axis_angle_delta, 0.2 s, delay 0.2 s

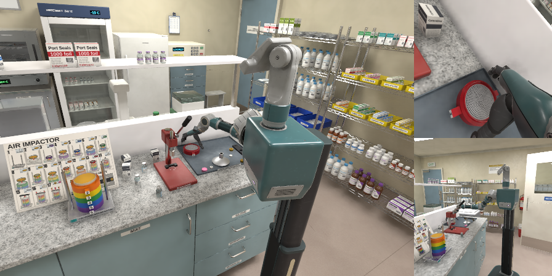R 209 -723 54, -1 2 -100, 72 -69 -2, 96, tips 15 -32 110, 21 126 111, 4 127 112, -13 127 108, -30 122 88. Base. Camera 370 620 789, -17 -88 -45, -99 16 5

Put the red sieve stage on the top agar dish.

position: 0.2 0.0 -1.4; thumb: 0.0 0.0 0.0; index: 0.0 0.0 0.0; middle: 0.0 0.0 0.0; ring: 0.0 0.0 0.0; little: 0.0 -0.1 0.1
base: 0.0 0.0 0.0
